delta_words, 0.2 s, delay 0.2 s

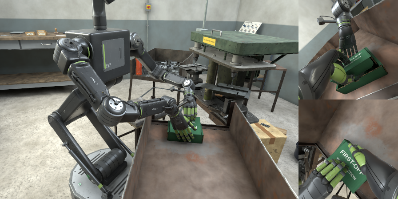R 208 544 926, 33 42 85, 35 78 -52, 30, tips 55 104 75, 27 144 96, 4 154 101, -18 146 97, -40 124 84. L 219 558 960, -3 94 -34, 11 34 93, 39, tips 15 -19 125, 21 -72 125, 4 -74 125, -12 -70 121, -28 -71 109. Base. Camera 1253, 1 41 91, 100 -2 0

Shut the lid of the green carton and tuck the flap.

R near 3 tipaway 0 close 1t500500500i500500501m501498502r500499501l500499501 L down 5 away 10 tipaway 7 tipright 1 open 3t500501500i500499500m500499500r500499500l500499500 B500500500
